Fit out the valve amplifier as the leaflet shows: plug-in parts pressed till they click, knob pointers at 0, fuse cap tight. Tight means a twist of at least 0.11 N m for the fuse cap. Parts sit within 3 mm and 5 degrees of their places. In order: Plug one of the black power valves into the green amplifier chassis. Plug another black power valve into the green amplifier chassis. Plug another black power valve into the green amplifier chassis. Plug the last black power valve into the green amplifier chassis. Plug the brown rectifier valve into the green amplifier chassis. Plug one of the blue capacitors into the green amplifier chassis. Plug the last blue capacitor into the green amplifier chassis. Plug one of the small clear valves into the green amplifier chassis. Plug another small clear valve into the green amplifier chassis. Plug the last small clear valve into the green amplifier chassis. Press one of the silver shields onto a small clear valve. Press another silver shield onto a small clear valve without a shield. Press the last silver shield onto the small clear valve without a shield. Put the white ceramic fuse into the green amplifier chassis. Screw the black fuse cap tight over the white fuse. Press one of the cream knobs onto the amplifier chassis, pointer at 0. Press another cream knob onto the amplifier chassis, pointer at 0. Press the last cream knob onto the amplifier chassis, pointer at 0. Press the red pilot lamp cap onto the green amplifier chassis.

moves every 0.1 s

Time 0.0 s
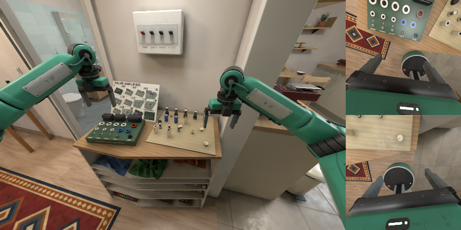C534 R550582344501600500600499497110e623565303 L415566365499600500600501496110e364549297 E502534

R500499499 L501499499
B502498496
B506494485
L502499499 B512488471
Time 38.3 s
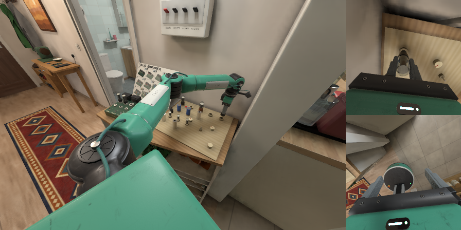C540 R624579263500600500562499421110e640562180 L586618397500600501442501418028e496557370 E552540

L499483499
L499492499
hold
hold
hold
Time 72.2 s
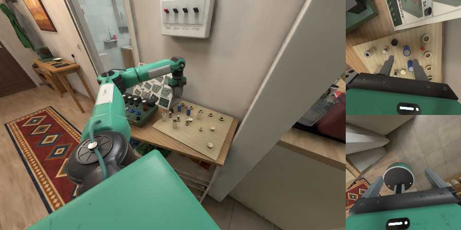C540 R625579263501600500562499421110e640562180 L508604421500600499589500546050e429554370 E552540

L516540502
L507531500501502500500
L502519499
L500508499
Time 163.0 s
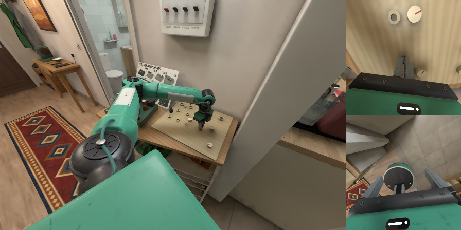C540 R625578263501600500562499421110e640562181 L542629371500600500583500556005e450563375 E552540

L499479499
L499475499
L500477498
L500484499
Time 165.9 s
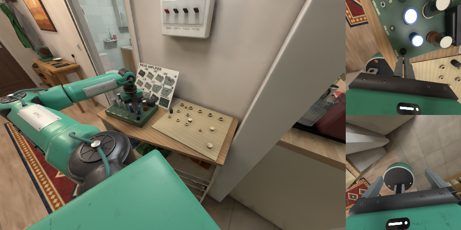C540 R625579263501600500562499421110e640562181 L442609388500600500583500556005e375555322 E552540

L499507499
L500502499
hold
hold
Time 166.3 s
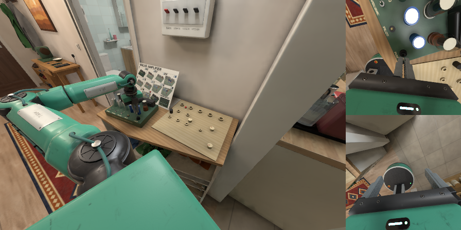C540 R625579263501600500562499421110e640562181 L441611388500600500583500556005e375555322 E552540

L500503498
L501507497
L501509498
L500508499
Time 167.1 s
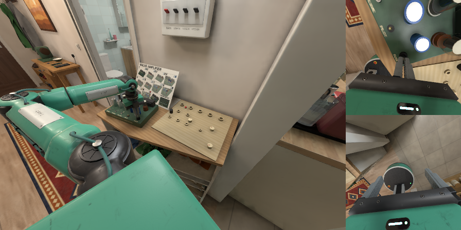C540 R625579263501600500562499421110e640562181 L442618388500600500583500556005e375554323 E552540

L500508499
L500507499
hold
hold
hold
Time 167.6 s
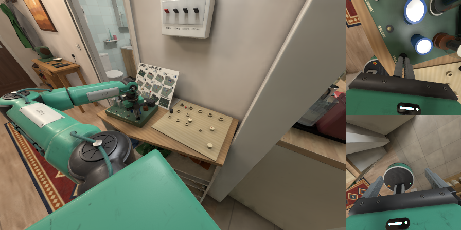C540 R625579263501600500562499421110e640562181 L442621388500600500583500556005e375554323 E552540

hold
L500500499500500500514
L500500499500500500510
hold
L499499498
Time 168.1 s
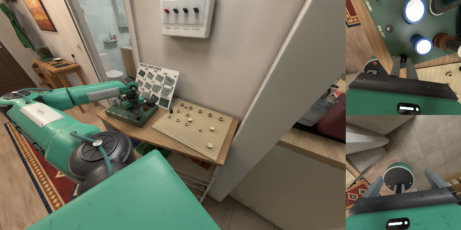C540 R625579263501600500562499421110e640562181 L442621388500600500583500556015e375554323 E552540

L499494498
L499487498e500504500
L502480500
L504477501501499500500
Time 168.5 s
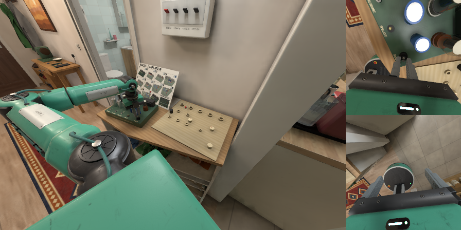C540 R625579263501600500562499421110e640562181 L442617388500600500583500556015e375555323 E552540

L509481504500492500500
L515490507500482500500
L520496510500473500500
L521499511500468500500e513503522
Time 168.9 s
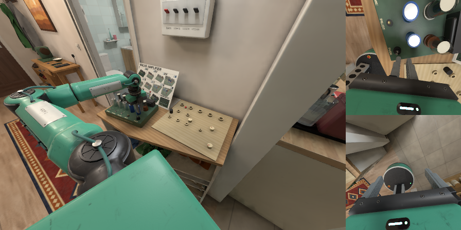C540 R625579263501600500562499421110e640562181 L448612391500600500568500574015e378554328 E552540

L521499510500466499500e514504521
L519499509500465499500e513502519
L518498508500465500500e513500518
L517498508500465500500e513502518
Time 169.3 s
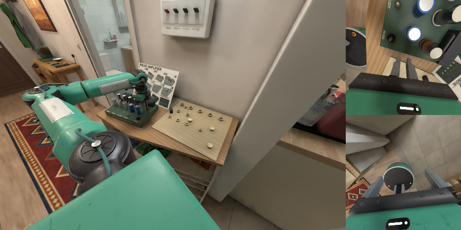C540 R625579263501600500562499421110e640562181 L456612396500600500524500597015e384555336 E552540

L517499508500464500500
L516499508500464500500
L516499508501465500500
L515499507501465500500
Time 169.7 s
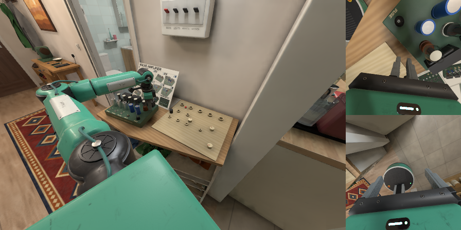C540 R625579263501600500562499421110e640562180 L463612400500600500473500596015e389555342 E552540

L515498507500465499531
L516498507500465499500
L515499508500465500500
L515499508500465500500
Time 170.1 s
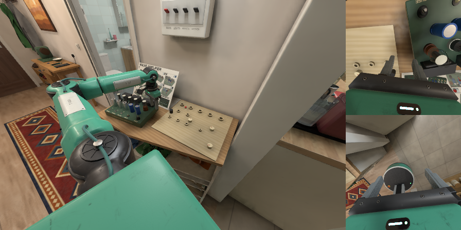C540 R625579263501600500562499421110e640562180 L468612403500600500434500575046e394555347 E552540

L515499507500465500500
L516499507500464500500
L516500507500464500500
L516500508501465500500
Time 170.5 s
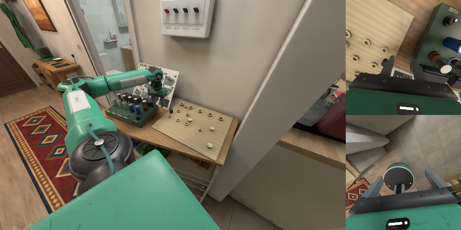C540 R625579263501600500562499421110e640562180 L476612407500600499404500527046e399555353 E552540

L516501508501465500500
L517501508500465500500
L517502508500465499500
L519503509500465499500
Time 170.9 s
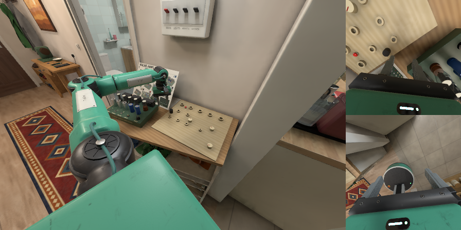C540 R625579263501600500562499421110e640562180 L483613411500600500403500476046e405556357 E552540

L519505510500465500500
L521507510500465500500
Re501500501 L522512511500469500500e524501514
L522517511500476500500
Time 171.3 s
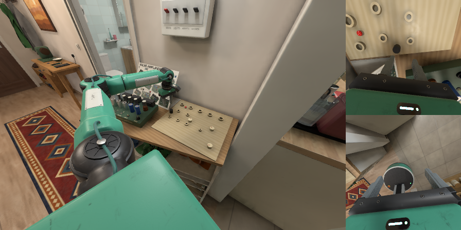C540 R625579263501600500562499421110e640562180 L491617415500600500425500433046e414557363 E552540

L518518509501485500500
L509518504
L502512500
hold
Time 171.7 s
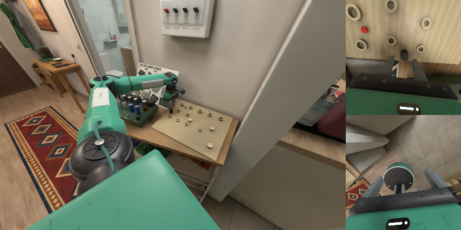C540 R625579263501600500562499421110e640562180 L496625418500600500435500424046e419558365 E552540

hold
L500498499
hold
hold
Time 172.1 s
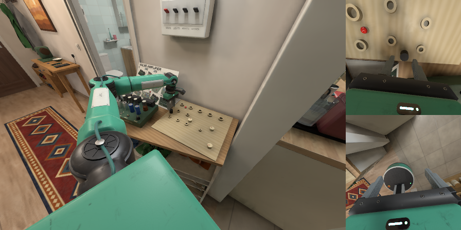C540 R625579263501600500562499421110e640562180 L496625418500600500435500424046e419558365 E552540

L500503498
L500509497
L500516497
L500519497
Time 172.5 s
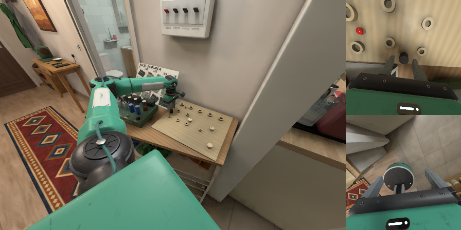C540 R625579263501600500562499421110e640562180 L496630418500600500435500424046e419559365 E552540

L500516498
L500510499
L500504499
L500502498500500500500
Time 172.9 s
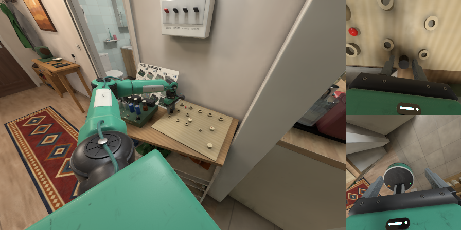C540 R625579263501600500562499421110e640562180 L496634417500600500435500424046e420560366 E552540

hold
hold
L499498499500500500460
L499498499500500500460
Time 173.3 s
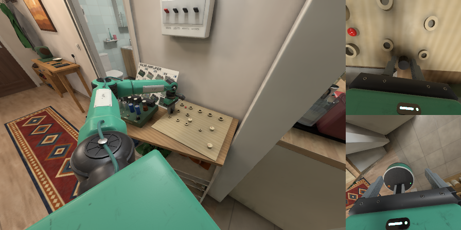C540 R625579263501600500562499421110e640562180 L496635417500600500435500424027e420560366 E552540

L500498499500500500462
L500499499
L500498499
L500493499
L500486499
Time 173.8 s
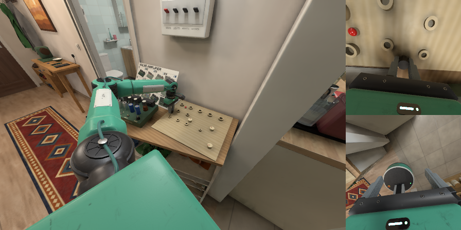C540 R625579263501600500562499421110e640562180 L496634417500600500435500424024e420560366 E552540

L499476498
L499470498
L500473498
L500481499
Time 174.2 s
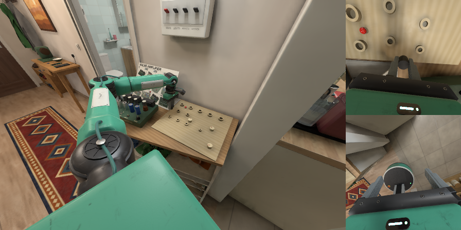C540 R625579263501600500562499421110e640562180 L496624417500600500435500424024e419559365 E552540

L500490499
hold
hold
L499491498
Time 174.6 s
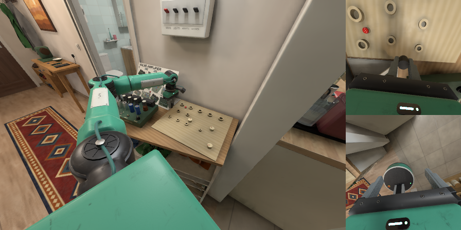C540 R625579263501600500562499421110e640562180 L496622417500600500435500424024e419558365 E552540

L495482496500499500500
L484471490500495500500
L471465483500490500500
L457467475500481500500
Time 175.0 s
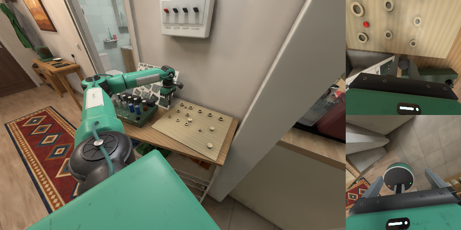C540 R625579263500600500562499421110e640562180 L490612414500600500440500420024e412557361 E552540

L448475470500474500500
L444484468499469500500e454499464
Re499502502 L443492467499467500500e455503459
L442497467499466500500
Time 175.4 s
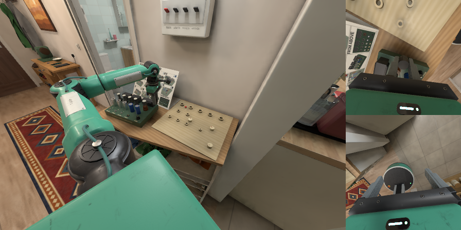C540 R625579263500600500562499421110e640562181 L468604402500600501478501402024e392556346 E552540

L442499467499467500500
L446500469499473500500
L455500473500480500500
L470508482499489500500
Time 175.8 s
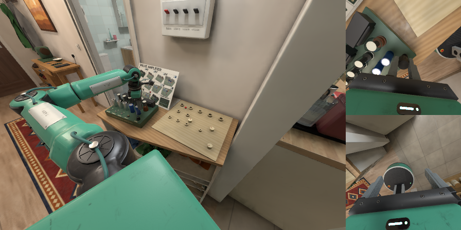C540 R625580263501600500562499421110e640563181 L446605390501600501517501401024e377557327 E552540

L484515490e492502486
L493517496e496502495
L498515498e498501499
L500508498501500501500e499499501
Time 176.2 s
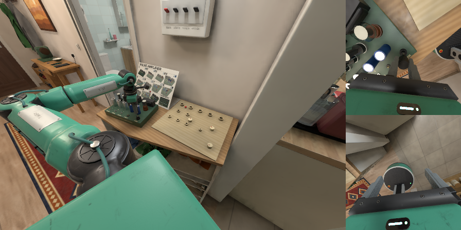C540 R625579263500600500562499421110e640563181 L442611388500600499520499402024e375556322 E552540

Le501501500
hold
hold
L500506500
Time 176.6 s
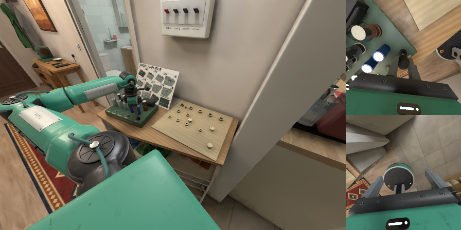C540 R625579263501600500562499421110e640563181 L442612388500600500520500402024e375557322 E552540

L500512500
L500514500
L500512499
L500510498
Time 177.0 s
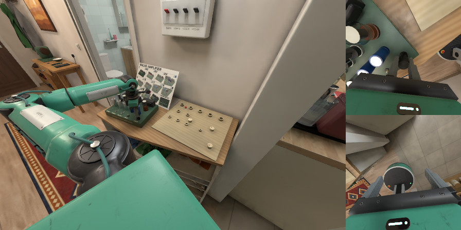C540 R625579263501600500562499421110e640563181 L442618388500600500520500402024e375556323 E552540

L500508498
L500507499
L500506499
L500504499
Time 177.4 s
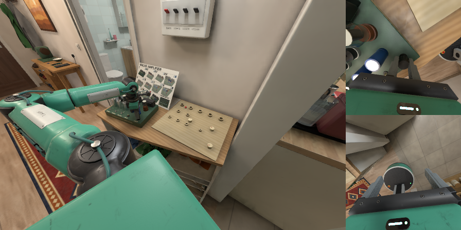C540 R625579263501600500562499421110e640563181 L442621388500600500520500402024e375556323 E552540

hold
hold
hold
L500501499500512500500e500503500
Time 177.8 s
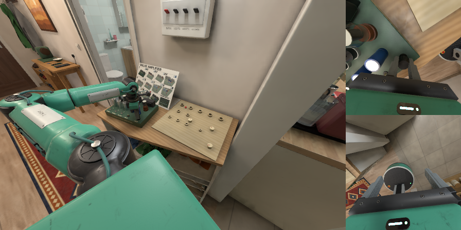C540 R625579263501600500562499421110e640563181 L442621388500600500519500402024e375556324 E552540

L500501499500525500500
L500501499501541500500
L500501499501553499500e499499500
L500501499500559500500
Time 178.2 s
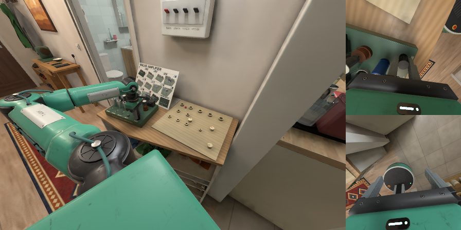C540 R625579263501600500562499421110e640563181 L442621388500600500458500409024e375556323 E552540

L500501499501559500500e500501501
L500501499501559500500
L500501499500560500500e500501501
L500501499500560500500
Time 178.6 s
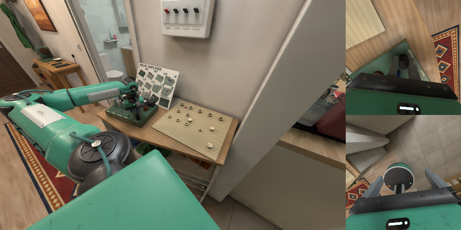C540 R625579263501600500562499421110e640563181 L442621388500600500404500472024e375556323 E552540

L500501499501560500500e500502501
L500501499501560500500
L500501500500560500500e500500501
L500501500500560500500
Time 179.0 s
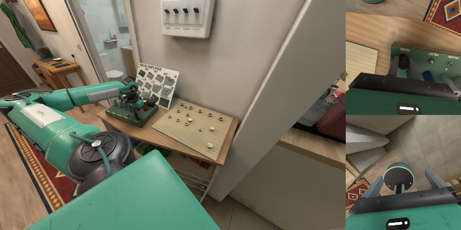C540 R625579263501600500562499421110e640563181 L442621388500600499416500554024e375555323 E552540

L500501500501560500500e501501502
L500501500501560500500
L500501499501560500500e500499500
L500501499501560500500
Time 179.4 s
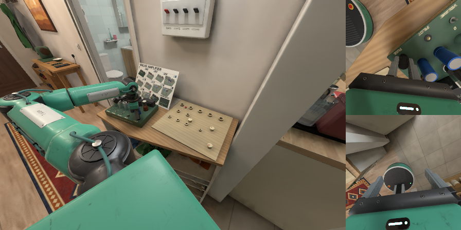C540 R625579263501600500562499421110e640563181 L442621388500600500475500597024e375555323 E552540

L500501499501559500500e501502502
L500501499501559500500
L500501499501560500500e501500501
L500501499501560500500
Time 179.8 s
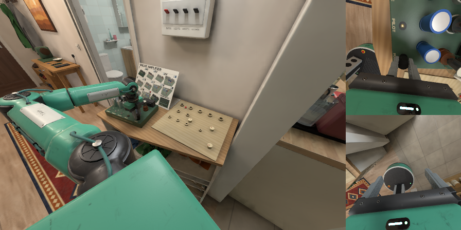C540 R625579263501600500562499421110e640563181 L442621388500600500565500576024e375554323 E552540

L500501499500560500500e501501501
L500501499501560500500
L500501499501560500500e501502502
L500501499500560500500
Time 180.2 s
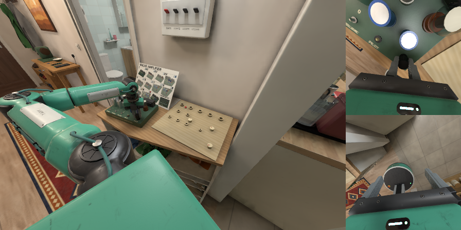C540 R625579263501600500562499421110e640563181 L442622388500600500600500501024e375555323 E552540

L500501499500558500500e501500502
L500501499501548500500
L500501499501535500500
L500501499500519500500
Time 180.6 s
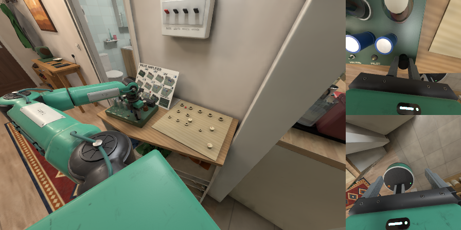C540 R625579263501600500562499421110e640563181 L442622388500600500583500444024e375554324 E552540

L500501499500508500500
hold
hold
L500501499500500500515
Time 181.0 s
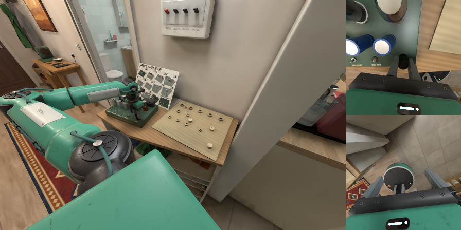C540 R625579263501600500562499421110e640563181 L442622388500600500581500441024e376554324 E552540

L500501499500500500511
hold
hold
L499498498501498500500
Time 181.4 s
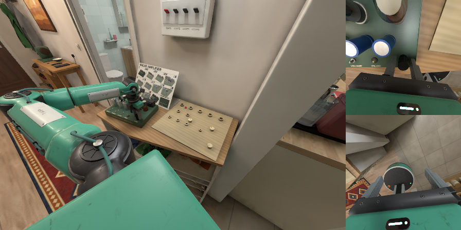C540 R625579263501600500562499421110e640563181 L442622388500600499581500441035e376554323 E552540

L499498498501488500500e501503501
L500498498500476500500
L500499499500461499500
L500499499500450499500e500502501
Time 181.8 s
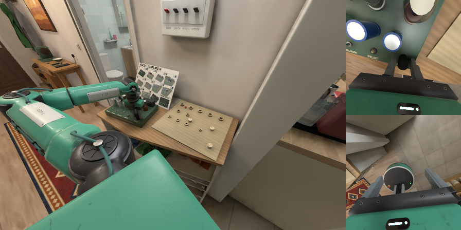C540 R625579263501600500562499421110e640563181 L442622388500600500598500480035e375554323 E552540

L500499499500444500500
L500499499500443500500e501502502
L500499498500443500500
L500498498500442499500e500502500
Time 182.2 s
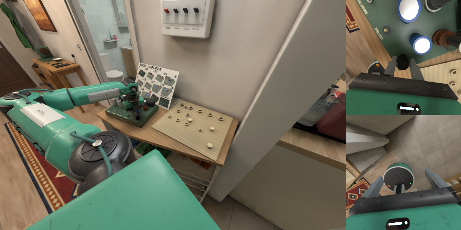C540 R625579263501600500562499421110e640563181 L442622388500600500582500558035e375555323 E552540

L500498499500442499500
L499499499500443500500e501502502
L500499499500443500500
L500499499500443500500e500502501
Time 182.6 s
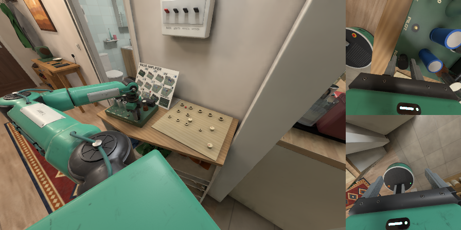C540 R625579263501600500562499421110e640563181 L442622388500600500512500599035e375555323 E552540

L500499498500443500500
L500499498500443500500e500502501
L500499499500442499500
L500499499500442499500e500503501
